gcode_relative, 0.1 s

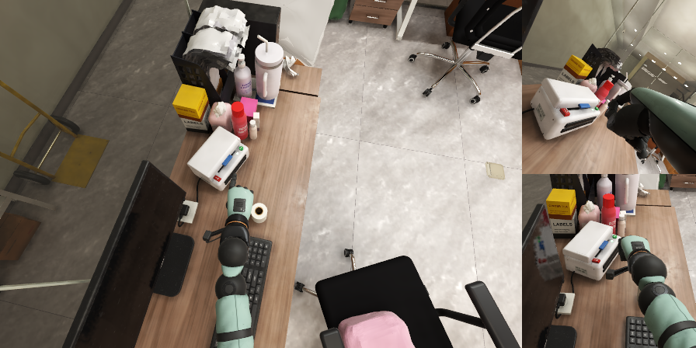R 458 133 167, 43 8 -90, 89 15 44, 0, tips 31 81 92, 26 109 123, 5 34 70, -10 27 71, -24 25 79. Camera 255 11 928, 35 7 -93, 20 -98 0

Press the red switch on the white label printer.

G91 G1 X0.0 Y0.0 Z-3.3
M100 (middle) 0.0 0.9 -1.3
M100 (ring) -0.1 1.2 -1.4
M100 (little) 0.0 0.1 -1.3
